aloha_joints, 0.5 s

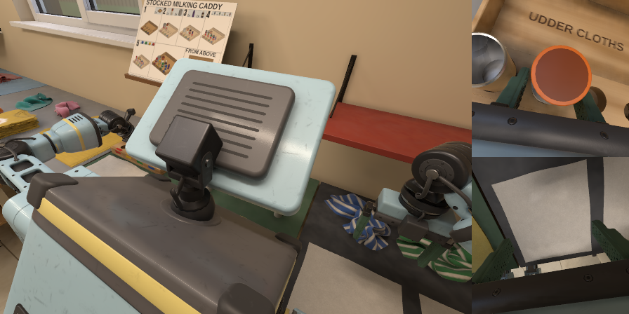R joints 158 71 -90 124 -62 109 -122, 373 -327 204, 0 0 -100, 0 -100 0, 110. L joints 122 94 -88 97 -98 50 12, 533 611 58, 64 7 -76, 10 -99 -1, 58. Torso joints 284. Base. Camera -35 -173 607, 72 39 -57, 50 -86 5
[2.135, 1.638, -1.539, 1.701, -1.712, 0.872, 0.214, 0.53, 2.760, 1.231, -1.566, 2.161, -1.081, 1.910, -2.126, 1.00, 0.284, 0.000, 0.000, 0.000]

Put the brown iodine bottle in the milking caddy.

[2.161, 1.711, -1.475, 1.780, -1.691, 0.960, 0.207, 0.53, 2.760, 1.231, -1.566, 2.161, -1.081, 1.910, -2.126, 1.00, 0.284, 0.000, 0.000, 0.000]
